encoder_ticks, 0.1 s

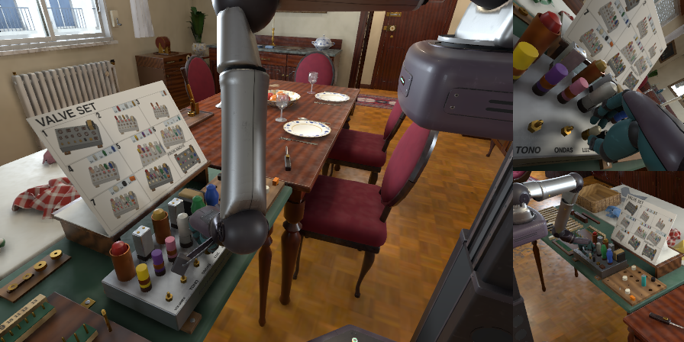R joints -14 98 26 87 54 -78 -27, 472 132 94, 15 -31 -94, 87 -40 28, 17, tips 15 32 124, 24 63 126, 6 64 125, -10 43 56, -22 41 51. Torso joints 968. Base. Camera 183 541 558, 34 -81 -49, -92 -40 2
1886,3162,2343,3040,2662,1161,1737,17,15,32,124,24,63,126,6,64,125,-10,43,56,-22,41,51,968,0,0,2048

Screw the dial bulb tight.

1879,3124,2166,3179,2278,1242,1811,17,15,31,124,24,64,125,6,63,125,-10,42,60,-21,40,56,968,0,0,2048
